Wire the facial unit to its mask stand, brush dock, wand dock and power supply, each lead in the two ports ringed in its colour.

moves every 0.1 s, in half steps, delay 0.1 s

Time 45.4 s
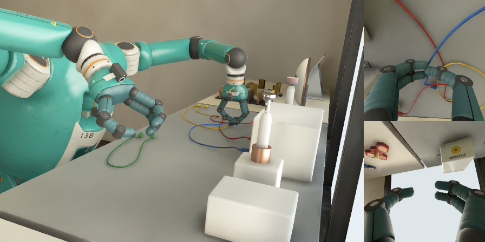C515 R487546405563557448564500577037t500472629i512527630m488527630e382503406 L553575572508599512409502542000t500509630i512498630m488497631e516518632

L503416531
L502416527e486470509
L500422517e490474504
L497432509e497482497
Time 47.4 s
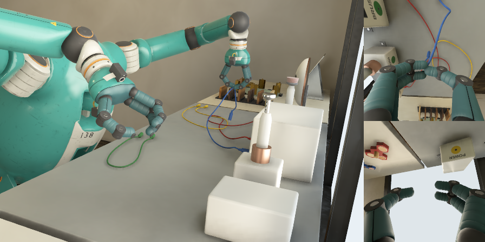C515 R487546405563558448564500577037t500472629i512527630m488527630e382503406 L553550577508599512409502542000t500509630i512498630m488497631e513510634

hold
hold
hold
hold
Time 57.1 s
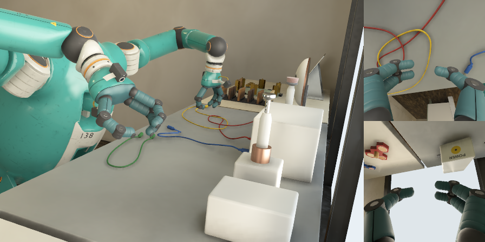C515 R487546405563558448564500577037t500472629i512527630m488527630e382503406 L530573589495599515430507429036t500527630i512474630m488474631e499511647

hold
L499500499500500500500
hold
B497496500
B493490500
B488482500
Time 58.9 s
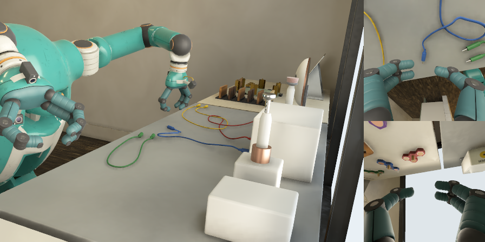C515 R455546384563557448564500577037t500472629i512527630m488527630e351503385 L498573568495599515430508429036t500527630i512474630m488474631e467511627

hold
hold
hold
L500522503501506499500t500494500i500505500m500505500
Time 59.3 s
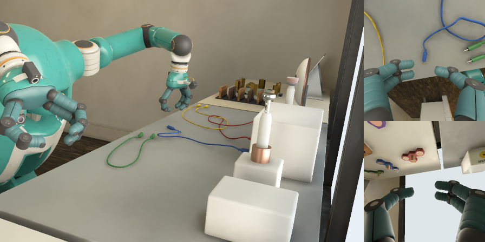C515 R456546385563557448564500577037t500472629i512527630m488527630e351503385 L498573569495599515430507429036t500527630i512474630m488474631e468511627

L499546507504510496500
L497562509504512496500t500494500m500505500
L499566507504512496500i500505500m500505500
L500558506503508497500i500505500m500505500
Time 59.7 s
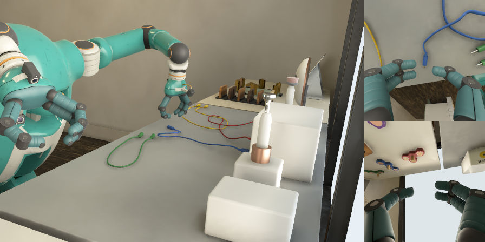C515 R456546384563558448564500577037t500472629i512527630m488527630e351503385 L498583570499598518426511434026t500521630i512478630m488479631e468513627

L500546503500504497500t500498500m500505500
L499528501t500498499i500505500m500505500
L499516501t500497499i500505500m500505500
L500506500t500496500m500505500
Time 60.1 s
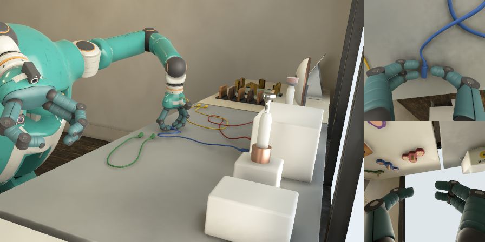C515 R456546384563558448564500577037t500472629i512527630m488527630e351503385 L498591571501598518424512436018t500519629i512484630m488484631e469515627

Li500505500m500505500
Lt500497501i500505500m500505500
Lt500497501i500505500m500505500
Lt500497501i500505500m500505500
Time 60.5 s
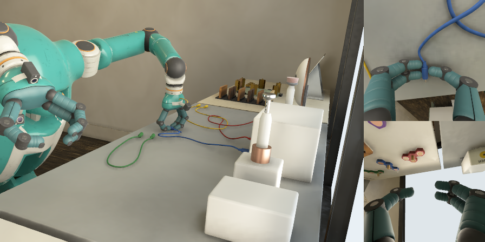C515 R456546384563557448564500577037t500472629i512527630m488527630e351503385 L498591571501598518424512436009t500515629i512489630m488490631e469515627

Lt500501501i500501500m500501500
L501504501t500491495i500508495m500508495
Lt500482488i500516490m500516489
Lt500476482i500521486m500521485
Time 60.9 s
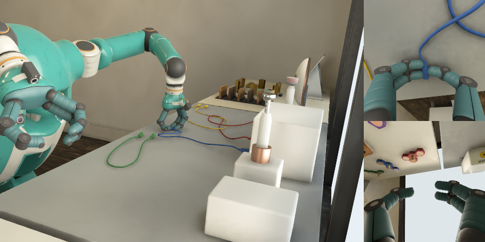C515 R456546384563558448564500577037t500472629i512527630m488527630e351503385 L498592571501598518424512436005t500514628i512491630m488491630e469515627

hold
Lm500521486
Lt500477482
L501498501t500476482m500522486
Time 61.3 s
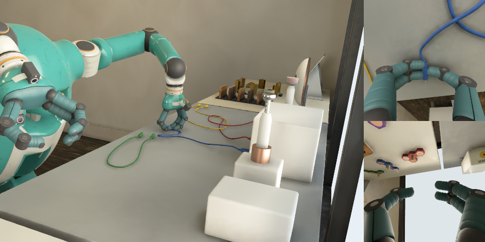C515 R456546384563558448564500577037t500472629i512527630m488527630e351503385 L498592571501598518424512436003t500513628i512493630m488492630e469515627

L500492500i500520487
L501476490501502501500t500477483
L501462473501508501500t500480485i500518489m500520488
L504456442500530500500t500481487i500516490m500518489
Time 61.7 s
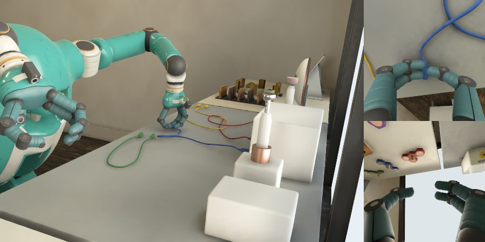C515 R456546385563557448564500577037t500472629i512527630m488527630e351503385 L498587568501598518422512438003t500513629i512493631m488492631e471515625

L506458414500552500500
L507466401500568500500e563510433
L509476399500574503500
L509484402500576503500
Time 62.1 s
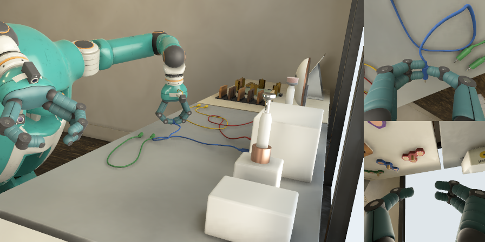C515 R456546384563557448564500577037t500472629i512527630m488527630e351503385 L500580548508598516403511480003t500513630i512493631m488492631e483517612

L510488404500576500500
L512490405500578500500
L512492405499580501500
L513494407500580503500e529506433
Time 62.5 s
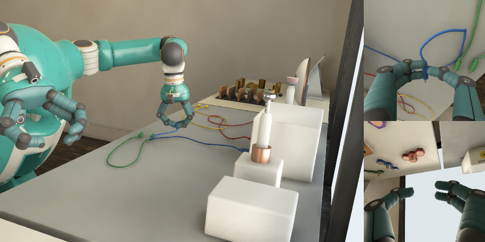C515 R456546384563558448564500577037t500472629i512527630m488527630e351503385 L503577527515599509408510537003t500513630i512493631m488492631e493521597

L515496408501578501500e525502429
L515498405500578500500
L517500405500578500500
L520500405500578500500
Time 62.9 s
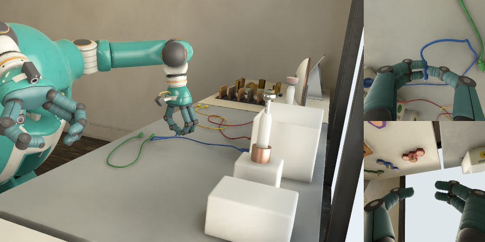C515 R456546384563558448564500577037t500472629i512527630m488527630e351503385 L506577507516599501444508582003t500513630i512493631m488492631e498522581

L520502405501578499500
L522504404501576499500t500480485i500517488m500519488
L526506402500576500500t500478483i500519487m500521486
L532510402500572500500t500480485i500517488m500519488
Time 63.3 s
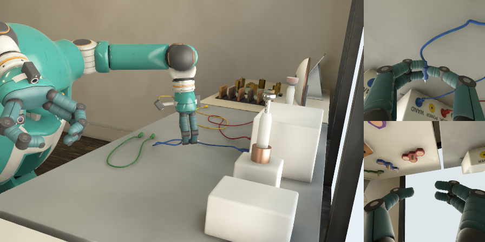C515 R456546384563558448564500577037t500472629i512527630m488527630e351503385 L511578485514599493497507600003t500513630i512493631m488492631e499526564

L537514402501566499500t500478483i500519487m500521486e492506414
L543520410500552497500t500476480i500520485m500522484
L546522425500536497500t500475479i500521484m500523483
L538520450499520499500
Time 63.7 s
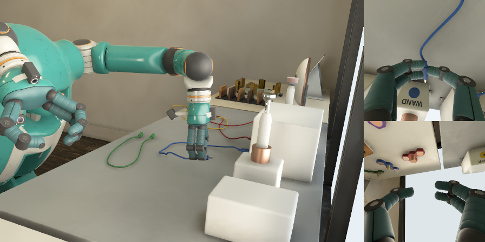C515 R456546384563558448564500577037t500472629i512527630m488527630e351503385 L520582466510599489536506593003t500513630i512493631m488492631e497528545

L528514474
L515508493t500476481i500520486m500522485
Lt500479484i500518488m500520487
Lt500481487i500516490m500518489
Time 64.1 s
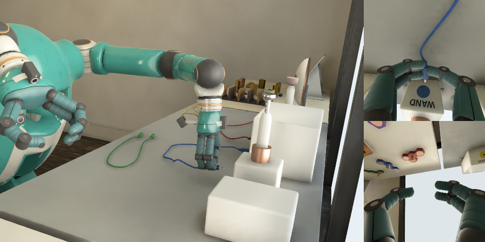C515 R456546384563557448564500577037t500472629i512527630m488527630e351503385 L524584462510599488539507592003t500513630i512493631m488492631e496529541

Lt500481486
L504500499501500501500
L513498493504506507500
L522494486506512511500
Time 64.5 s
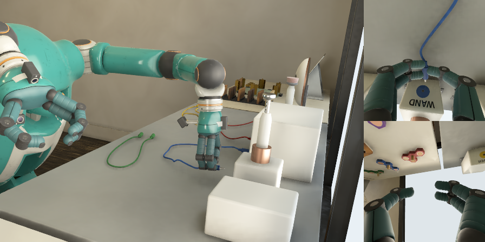C515 R456546385563557448564500577037t500472629i512527630m488527630e351503385 L525583462508599489540507591003t500513630i512493631m488492632e495529538

L528496486503508508500
L528498488
L525500491500500500500
L520500491
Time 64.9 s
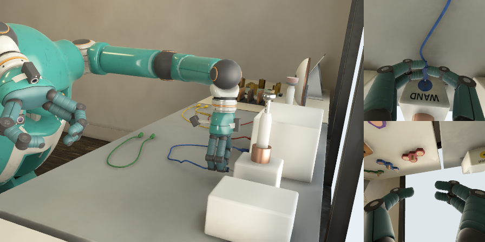C515 R456546384563558448564500577037t500472629i512527630m488527630e351503385 L531583459504599490543507590003t500513630i512493631m488492632e491529529

L511500494
L506500497
Lt500479485i500517489m500519488
Lt500477483i500519487m500521486
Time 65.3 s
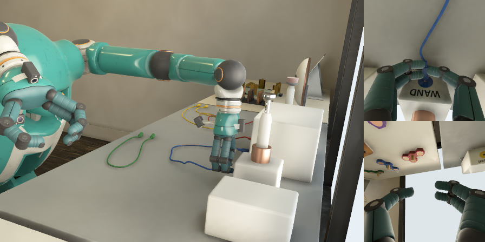C515 R456546385563557448564500577037t500472629i512527630m488527630e351503385 L532583459504599490543507590003t500513630i512493631m488492632e490529527

Lt500474479i500521484m500523483
L510500496
L517502494
L520502491
L521500493
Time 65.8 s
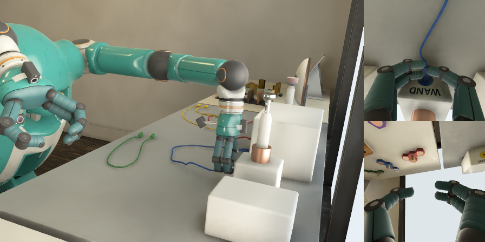C515 R456546385563557448564500577037t500472629i512527630m488527630e351503385 L534583458503599490543507590003t500513630i512493631m488492632e487529522

L517502494
hold
hold
hold
L517502494
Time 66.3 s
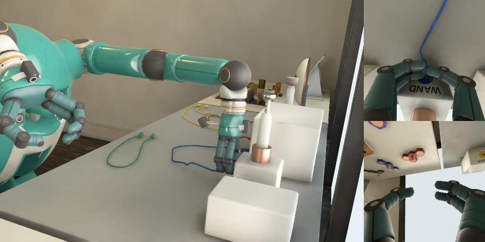C515 R455546385563557448564500577037t500472629i512527630m488527630e351503385 L535583458503600491543507590003t500513630i512494631m488492632e485528519

hold
L511502494
L503502500
L499502501
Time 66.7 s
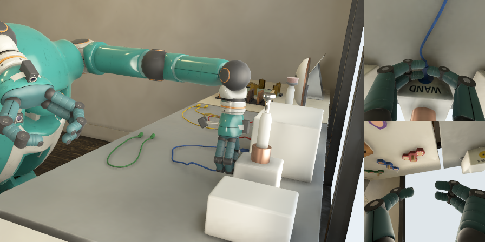C515 R456546385563557448564500577037t500472629i512527630m488527630e351503385 L535583458504599490543507590003t500513630i512494631m488492632e487529522

L499500501
hold
hold
Lt500477482i500519487m500522486
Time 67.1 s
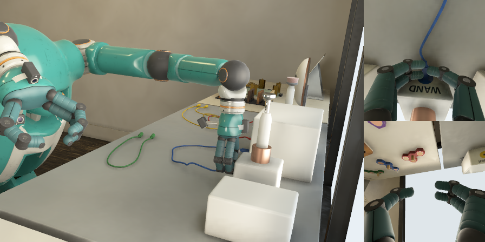C515 R456546384563558448564500577037t500472629i512527630m488527630e351503385 L535583458504599490543507590003t500513630i512494631m488492632e488529523

Lt500480485i500517489m500519488
Lt500480486i500516490
Lt500479484i500517489m500519487
Lt500482487i500514491m500516489
L500502500t500493494i500501496m500503495
L501500499t500508499i500486499m500487498
Lt500515500i500481500m500482499
L496488501t500517501i500480501m500481500
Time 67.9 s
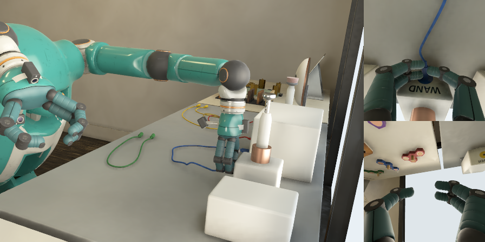C515 R456546385563558448564500577037t500472629i512527630m488527630e351503385 L535583458504599490543507590011t500515629i512488630m488487630e487528523

L485476507t500511501i500488501m500489501
L472466517500496500500t500503500i500496500m500496500
L455464529500490500500e535480568
L445464536500486500500e532478576
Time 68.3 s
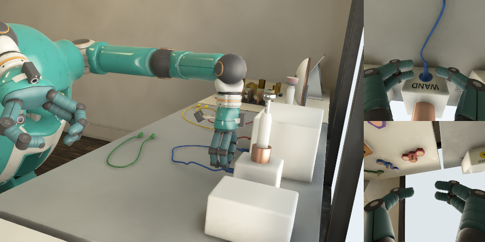C515 R456546384563558448564500577037t500472629i512527630m488527630e351503385 L530577460504599490541507591038t500528630i512473631m488473631e493526533

L434466542500476500500e526480576
L421470549500458500500e522484575
L411472556500442500500e516484572
L409478559500430500500e511482561
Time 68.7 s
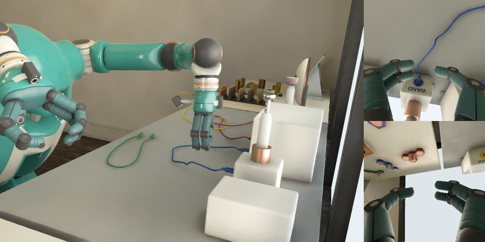C515 R456546384563558448564500577037t500472629i512527630m488527630e351503385 L515571470508599492518507598037t500528630i512474631m488473631e498522550

L407482557500424500500e505476549
L409488556500422500500
L413490555500422500500
L414496556503420500500
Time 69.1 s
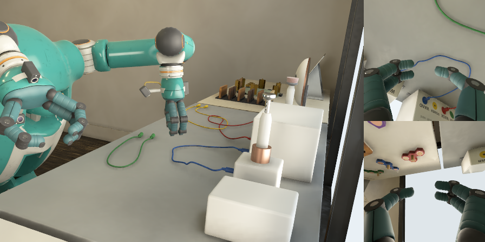C515 R456546384563557448564500577037t500472629i512527630m488527630e351503385 L495567483513599497463508593037t500528630i512474631m488473631e498517559

L416500555503418500500
L416504552503416500500
L421508549503418500500e496484499
L433514543503428500500e499488501
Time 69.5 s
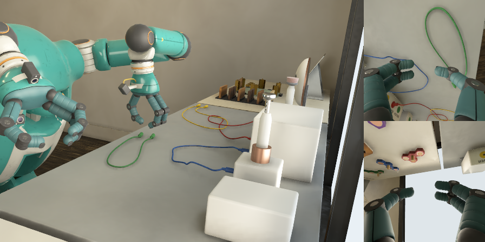C515 R456546384563558448564500577037t500472629i512527630m488527630e351503385 L477567495514599507417508555037t500528630i512474631m488473631e498514560

L447520534501442501500e499496499
L466522523503462503500e500504497
L483518511501480501500
hold
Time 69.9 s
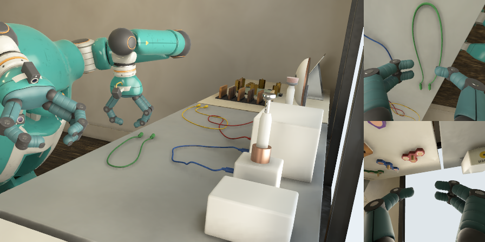C515 R456546385563558448564500577037t500472629i512527630m488527630e351503385 L467571502510599512403507522037t500528630i512474631m488473631e498514560

L497502500500498500500
hold
L501500499
B500501500
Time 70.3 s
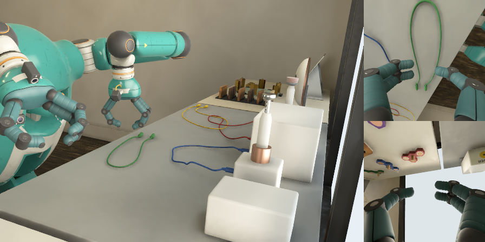C515 R456546384563558448564500577037t500472629i512527630m488527630e351503385 L467572502510599513402507520037t500528630i512474631m488473631e498514559

B500505500
B500511500
B500517500
B500522500
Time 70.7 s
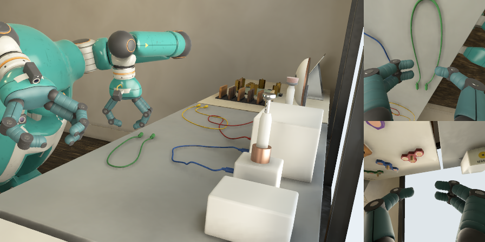C515 R457546387563558448564500577037t500472629i512527630m488527630e353503389 L468572504510599513402507520037t500528630i512474631m488473631e499514563

B500527500
B500531500
B500533500
B500535499
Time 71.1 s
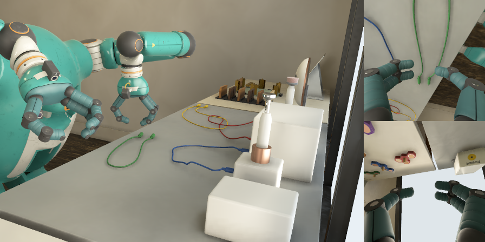C515 R462546398563558448564500577037t500472629i512527630m488527630e358503401 L473572515510599513402507520037t500528630i512474631m488473631e504514575

B500536499
B500535500
B500532500
B500529500
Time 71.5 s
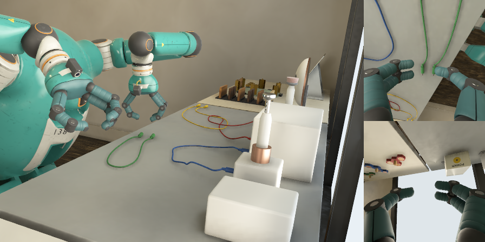C515 R467546413563557448564500577037t500472629i512527630m488527630e363503415 L479572530510599512402507520037t500528630i512474631m488473631e510514589

L499500499 B500526500
B500521500
B500515500
B500509500
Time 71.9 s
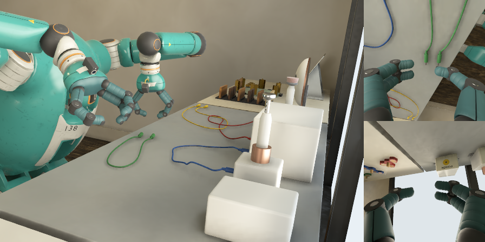C515 R472546423563557448564500577037t500472629i512527630m488527630e367503423 L483572540510599512402507520037t500528630i512474631m488473631e514514598

hold
hold
L499504499t500497500i500501500m500501500
L499522499500498508500t500492500i500505500m500505500
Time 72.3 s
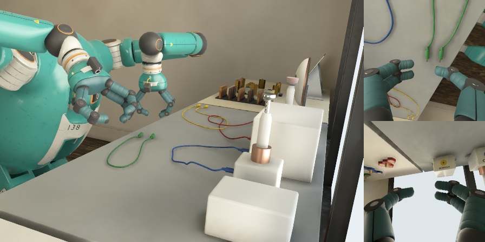C515 R472546423563558448564500577037t500472629i512527630m488527630e367503424 L483572541510599513402507520037t500528630i512474631m488473631e514515598

L499544499499494516500t500493500
L500560497497492520500t500496500i500505500m500505500
L500566497499494518500i500505500m500505500
L500560497499496513500t500499500i500505500m500505500
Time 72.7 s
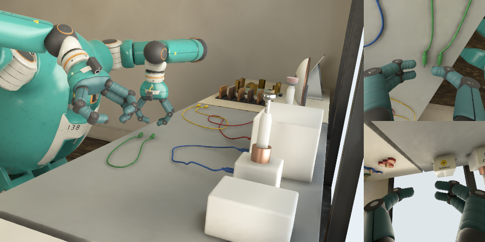C515 R472546423563558448564500577037t500472629i512527630m488527630e367503424 L483582540498599512401496516025t500521630i512479631m488478630e516524601

L499546499499498507500i500505500m500505500
L500528500t500497500i500505500m500505500
L500516500t500497500i500505500m500505500
Lt500496500i500505500m500505500
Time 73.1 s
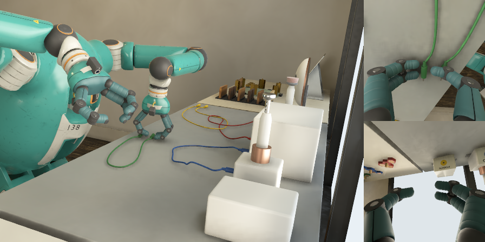C515 R472546423563558448564500577037t500472629i512527630m488527630e367503424 L482591540493599511401491515018t500519630i512484631m488484631e516529602

Lt500496500i500505500m500505500
Lt500496500i500505500m500505500
Lt500496500i500505500m500505500
Lt500496500i500505500m500505500
